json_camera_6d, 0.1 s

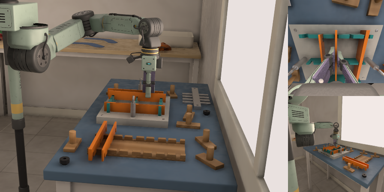R 16 -12 1390, -3 96 28, -9 28 -96, 4. Base. Camera 468, 4 -96 -29
{"arm": {"position": [0.016, -0.012, 1.390], "rotation": [0.995, 0.057, -0.076, -0.090, 0.280, -0.956], "gripper": 0.004}, "base": [0.000, 0.000, 0.000]}

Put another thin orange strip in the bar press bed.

{"arm": {"position": [0.016, -0.010, 1.391], "rotation": [0.995, 0.058, -0.076, -0.089, 0.280, -0.956], "gripper": 0.000}, "base": [0.000, 0.000, 0.000]}
